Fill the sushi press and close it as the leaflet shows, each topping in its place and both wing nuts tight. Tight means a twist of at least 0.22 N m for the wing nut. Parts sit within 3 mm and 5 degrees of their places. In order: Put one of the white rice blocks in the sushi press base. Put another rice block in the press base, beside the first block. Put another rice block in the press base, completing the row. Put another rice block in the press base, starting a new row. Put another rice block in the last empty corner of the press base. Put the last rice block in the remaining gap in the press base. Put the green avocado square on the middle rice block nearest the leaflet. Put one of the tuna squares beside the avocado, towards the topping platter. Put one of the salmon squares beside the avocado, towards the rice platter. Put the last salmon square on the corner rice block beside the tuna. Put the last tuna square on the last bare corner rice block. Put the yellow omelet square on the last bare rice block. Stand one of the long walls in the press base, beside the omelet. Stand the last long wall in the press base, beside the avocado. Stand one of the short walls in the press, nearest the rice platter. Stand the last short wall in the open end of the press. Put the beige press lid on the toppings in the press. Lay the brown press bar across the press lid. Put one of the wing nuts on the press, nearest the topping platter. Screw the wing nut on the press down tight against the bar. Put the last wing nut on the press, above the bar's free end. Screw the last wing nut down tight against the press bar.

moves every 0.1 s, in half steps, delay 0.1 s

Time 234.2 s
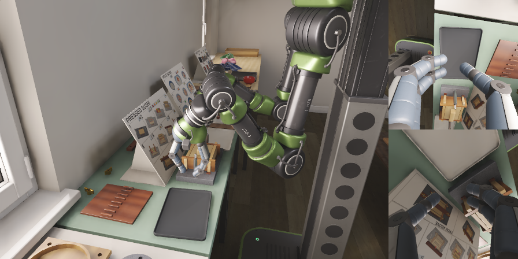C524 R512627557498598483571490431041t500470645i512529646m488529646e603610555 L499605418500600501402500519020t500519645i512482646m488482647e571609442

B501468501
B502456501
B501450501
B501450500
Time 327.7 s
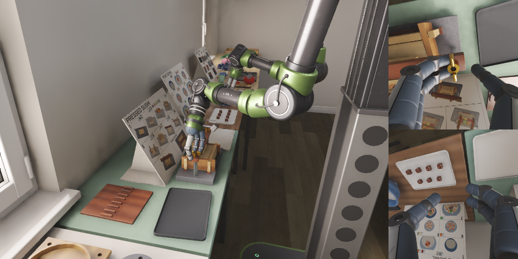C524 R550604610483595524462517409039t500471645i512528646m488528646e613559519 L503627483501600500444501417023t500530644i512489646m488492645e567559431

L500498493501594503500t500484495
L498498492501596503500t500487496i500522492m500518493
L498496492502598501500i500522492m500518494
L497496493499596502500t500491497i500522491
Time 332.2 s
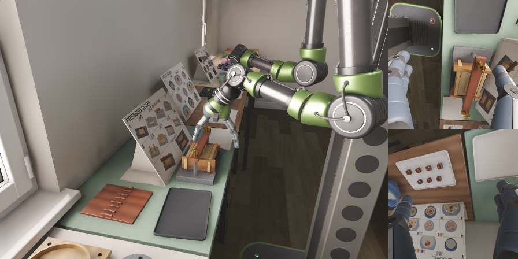C524 R550604610483595524462517409126t500425645i512574647m488574647e613559519 L525605466499600501403499523126t500575645i512426647m488426647e598553393

L547470461
hold
hold
hold
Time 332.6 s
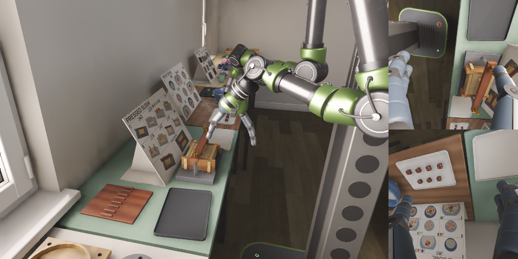C524 R550604610483595525462517409126t500425645i512574647m488574647e613559519 L533600459499600500403499523126t500575645i512426647m488426647e602550386

L503498499
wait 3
R501500498 L502500501
R500500496 L502502501
hold
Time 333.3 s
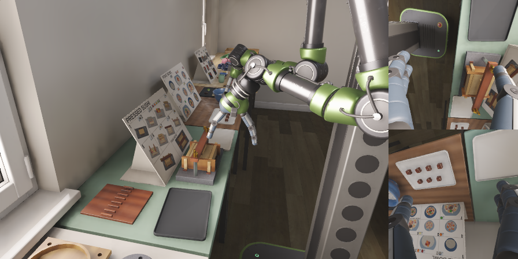C524 R550604610483595525462517409126t500425645i512574647m488574647e613559519 L533600459500600500403500523126t500575645i512426647m488426647e601550386

hold
hold
hold
hold
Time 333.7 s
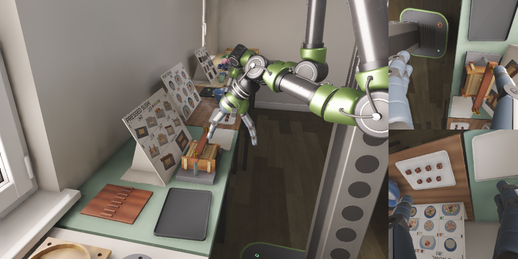C524 R550604610483595525462517409126t500425645i512574647m488574647e614559519 L533600460500600500403500523126t500575645i512426647m488426647e601550386

hold
hold
hold
hold
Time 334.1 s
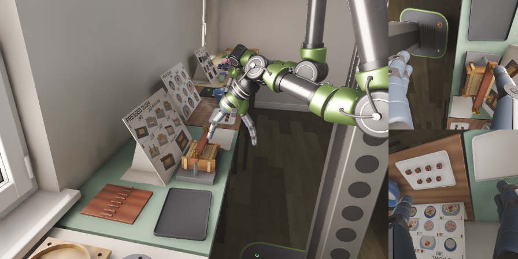C524 R550604610483595525462517409126t500425645i512574647m488574647e614559519 L533600460500600500403500523126t500575645i512426647m488426647e601550386

hold
hold
hold
hold
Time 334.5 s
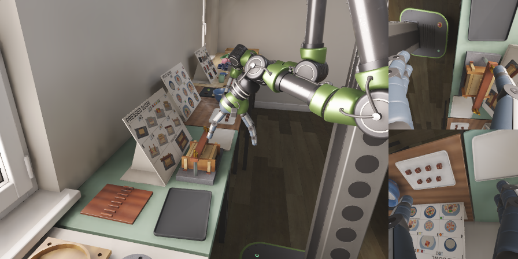C524 R550604610483595525462517409126t500425645i512574647m488574647e614559519 L533600460500600500403500523126t500575645i512426647m488426647e601550386

done
